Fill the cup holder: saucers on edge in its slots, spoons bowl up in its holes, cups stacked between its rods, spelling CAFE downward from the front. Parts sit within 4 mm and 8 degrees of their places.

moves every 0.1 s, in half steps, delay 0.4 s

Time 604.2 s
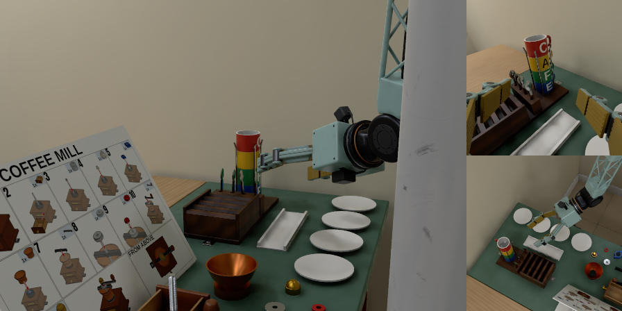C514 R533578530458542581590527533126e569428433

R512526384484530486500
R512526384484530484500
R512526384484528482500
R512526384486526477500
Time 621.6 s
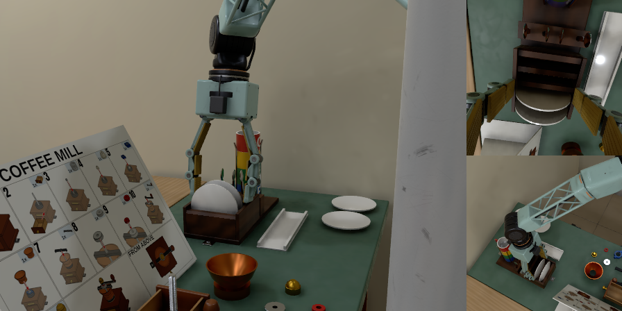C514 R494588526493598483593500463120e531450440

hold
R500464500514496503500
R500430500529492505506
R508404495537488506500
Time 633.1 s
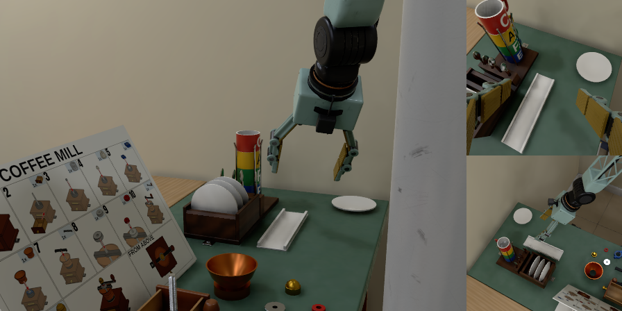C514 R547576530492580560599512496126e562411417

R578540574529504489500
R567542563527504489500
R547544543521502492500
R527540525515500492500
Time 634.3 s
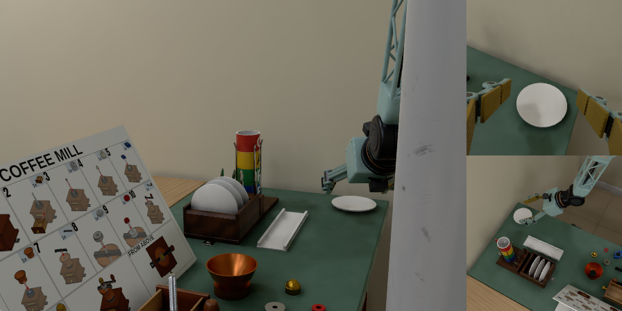C514 R577596556501555584600500499126e575440441

R500544500
R500550500
R500532500
R500516498
hold
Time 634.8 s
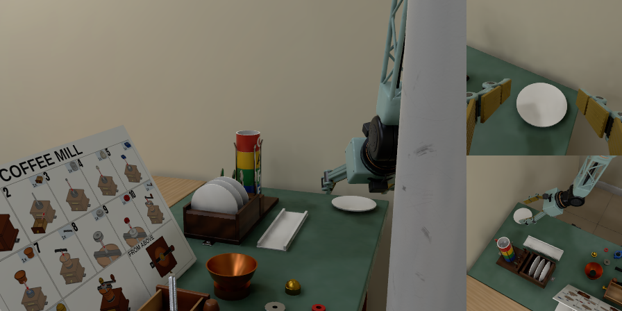C514 R577599556501555583600500498126e575443443

R500498500
R500500500500500500474
hold
hold
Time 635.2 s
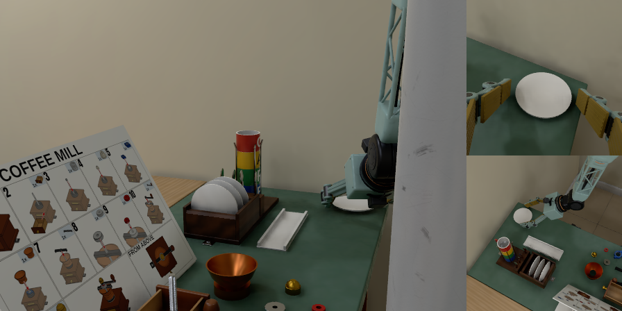C514 R577605556501555584600500498126e575447445

hold
hold
hold
hold
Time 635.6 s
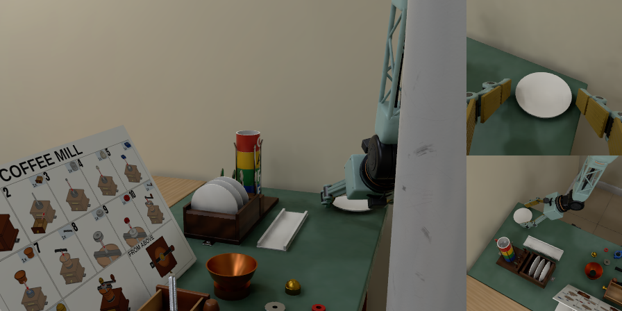C514 R577605556501555584600500498116e575447445

hold
R494474499494502503490
R485452493486504505500
R468438481477506508500
R455444471469506511500
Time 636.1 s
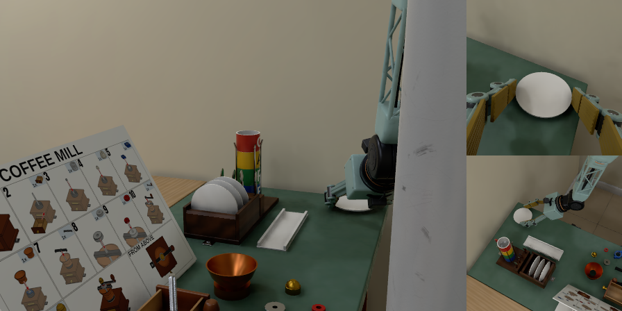C514 R577605556501555584600500498107e575447445

R444452462463506514500
R441456456461506514500
R437460456461506514500
R439460456461508512500
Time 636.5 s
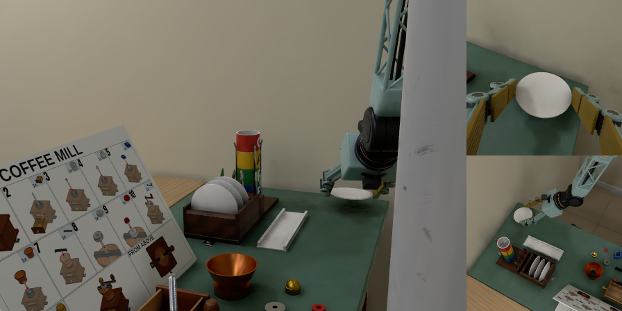C514 R571595553501565576600506495107e571434436

R439460456461508512500
R435460458461508512500
R432460461463508512500
R434464463463508512500
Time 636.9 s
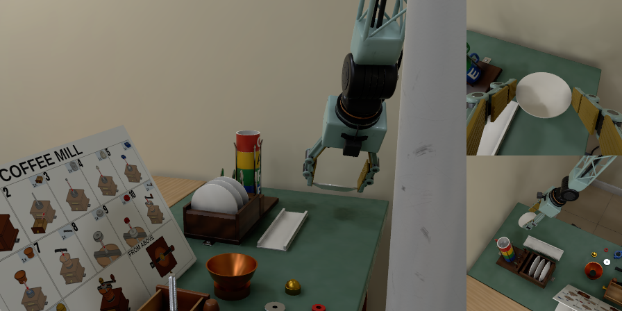C514 R559586544497582557598513487107e566421426

R436466468461506512500
R433470475461506512500
R432474481461506510500
R432478487461506510500
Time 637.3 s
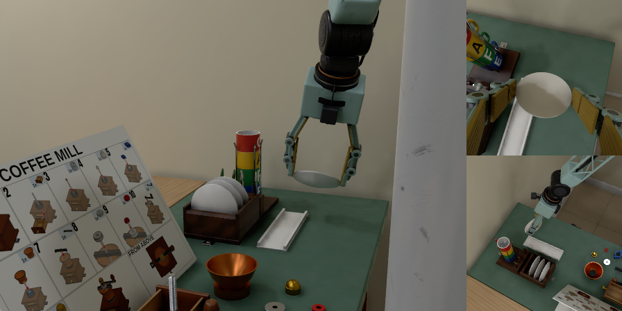C514 R546578535494593535596515476107e560416422

R429482495461506510500
R426488502461504510500
R423490512461502508500
R424494520462502506500
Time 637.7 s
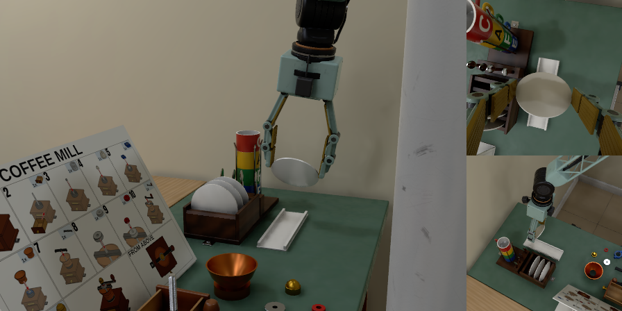C514 R532572530489599509594513468107e556422426

R430500523468502505500
R436504523475500507500
R442502522479498506500
R446506522478498504500
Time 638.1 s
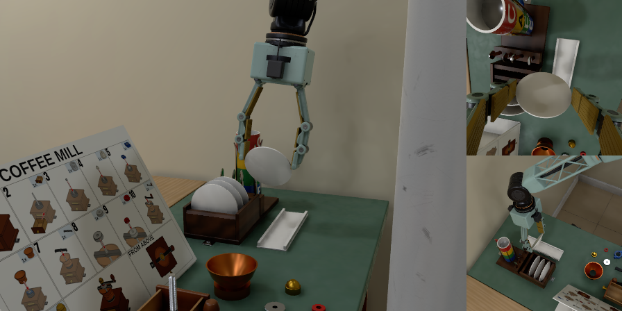C514 R517568532486598483592507462107e549441439

R452516517480498504500
R459526514484498504500
R475528509488500503500
R488526503492500501500
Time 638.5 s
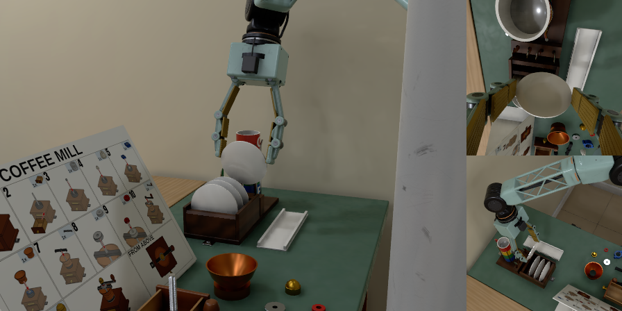C514 R505568537484593468593502462107e542465451

R500516500494500503500
R500508500
hold
hold
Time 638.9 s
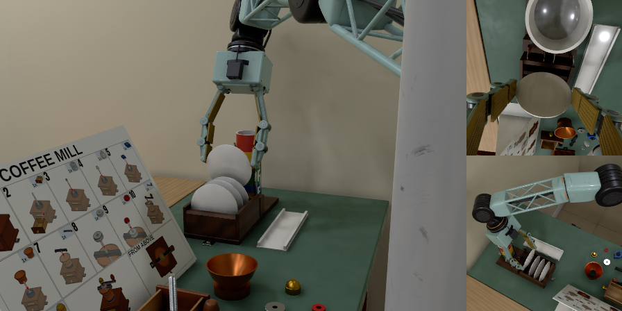C514 R499572539484590460593500463107e538486458

R502516500
R502530502
R505544510
R506542517
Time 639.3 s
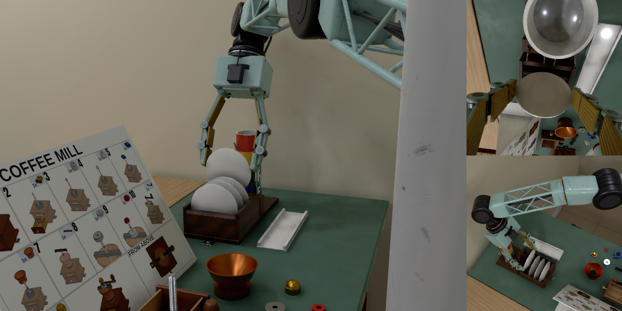C514 R499573539483590459593500463107e539489458

R503534514506502497500
R500522504514502495500
R500512498521500492500
R498512500527500489500
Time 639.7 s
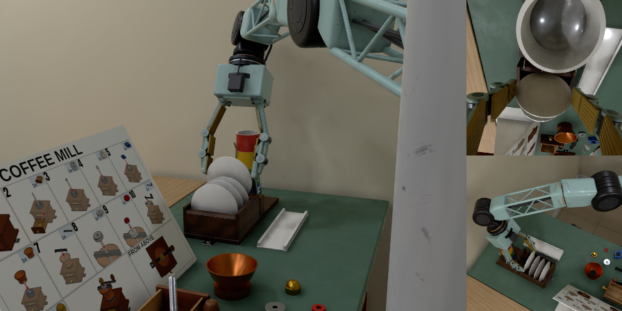C514 R500581541484590459593500463107e539496460

R498512498531500487500
R500510496535498486513
R500504496527498489500
hold
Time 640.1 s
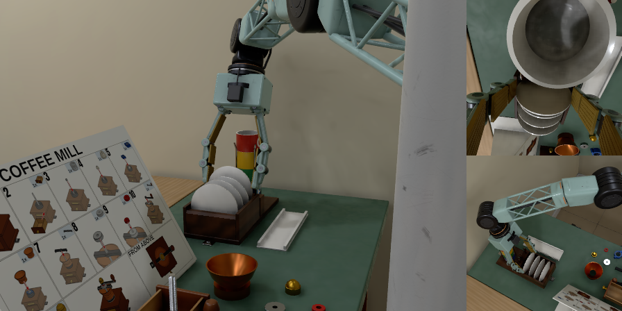C514 R500586541487594468593500462107e537481456

hold
hold
hold
hold
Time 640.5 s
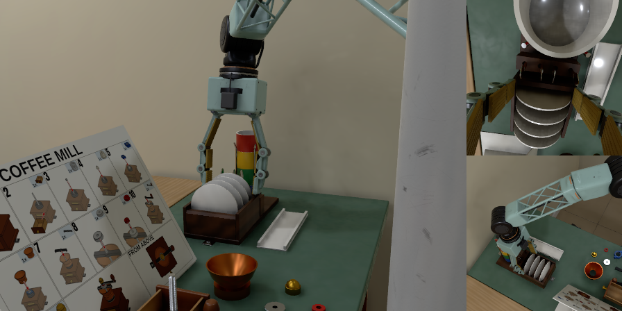C514 R500587540493598483593500463120e534462448

hold
R498464500509496511500
R498426500519494524500
R504402498525494532500
R508418497527494531500
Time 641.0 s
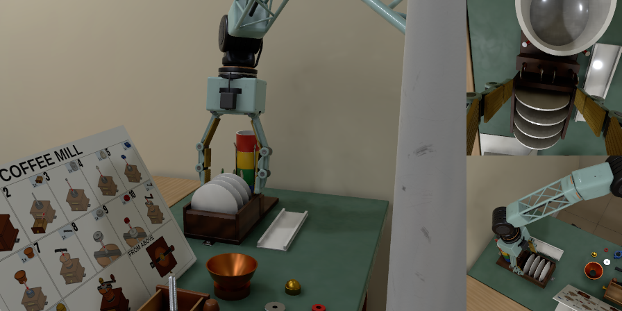C514 R500587540493598484593500463120e534462448

R513440489529494529500
R520448482533498525500
R526462479536500520500
R528470475537502512500
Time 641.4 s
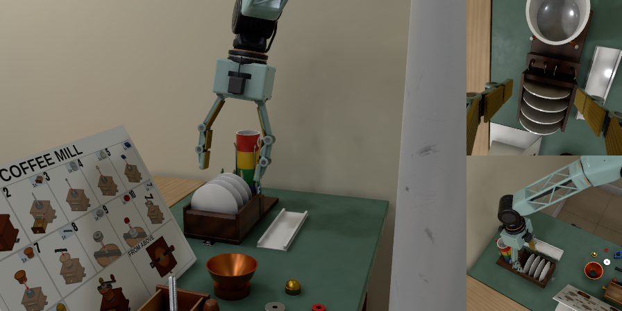C514 R499574540479598496593519468120e543440437

R532472475538504502500
R529472473538504494500
R529476473537504486500
R530478475534504478500
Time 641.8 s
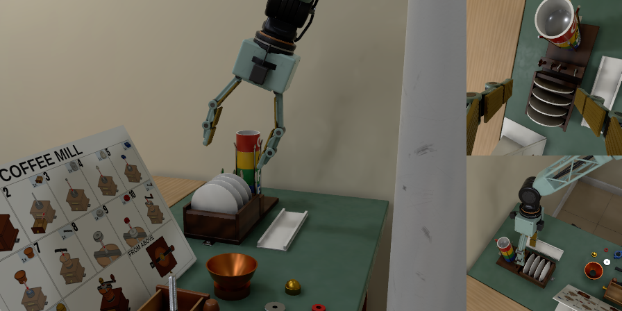C514 R503565536464591518589540478120e552419423

R528480475529506473500
R524480477527506469500
R522484476523504467500
R524490475519504466500
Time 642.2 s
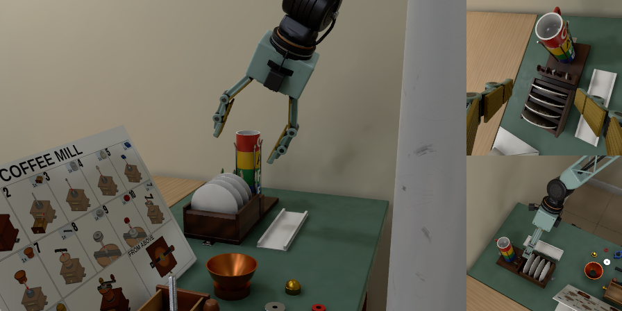C514 R510560531468584543590541487120e552406409

R526496475516506464500
R522494478512506465500
R516494482509506469500
R513494489506504477500
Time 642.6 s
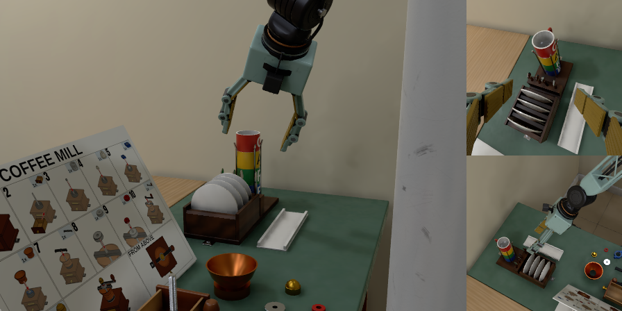C514 R514554527486579559597524491120e547400400

R504498496503504486500
hold
hold
hold
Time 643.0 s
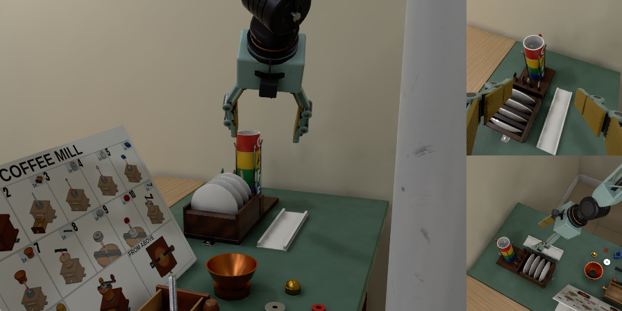C514 R519553523504575566599504489120e541398396

hold
R500500500
hold
hold
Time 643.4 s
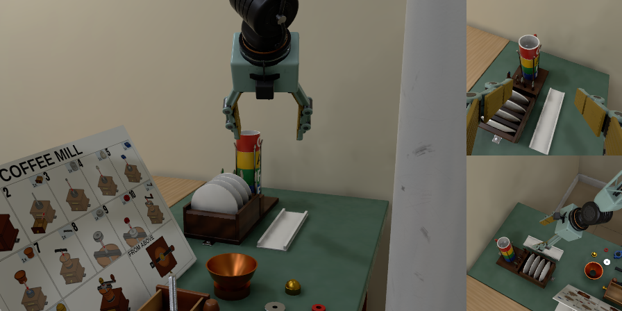C514 R519552523508574566599500488120e539399396

hold
hold
hold
hold
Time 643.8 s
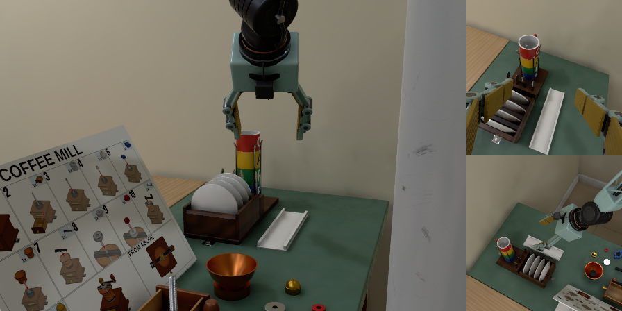C514 R519552523508574566599500488120e539399396

hold
hold
hold
hold
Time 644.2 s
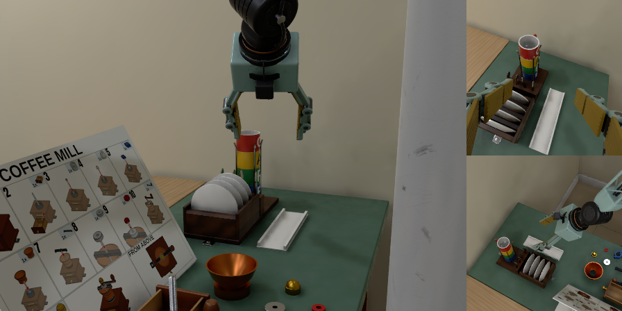C514 R519552523508574566599500488120e539399396

hold
hold
hold
hold
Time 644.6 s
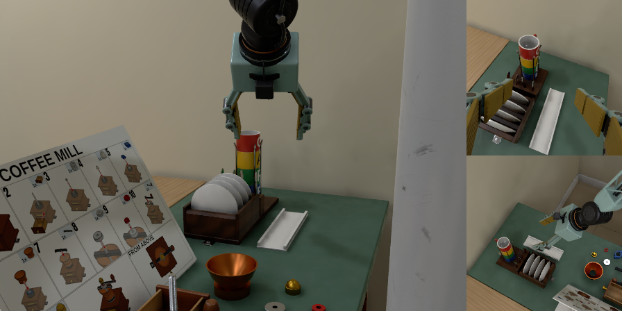C514 R519552523508574566599500488120e539399396

done
